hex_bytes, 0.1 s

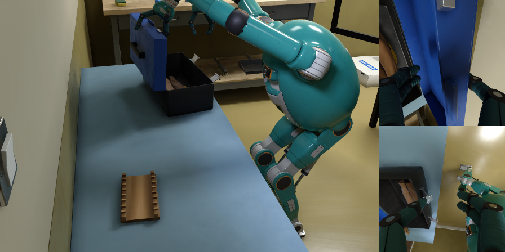R 57 576 1882, 5 94 -35, 93 9 37, 60, tips 0 -39 145, 12 38 146, -12 38 146. L -173 490 1578, -61 79 -10, -77 -62 -13, 84, tips 0 51 145, 12 -50 146, -12 -50 147. Base. Camera 788, 0 51 86, 100 0 0

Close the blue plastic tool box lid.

8008008008008008008558008008008008008008008008007EE7D37C4800800800590800800800800800800800800800800800800
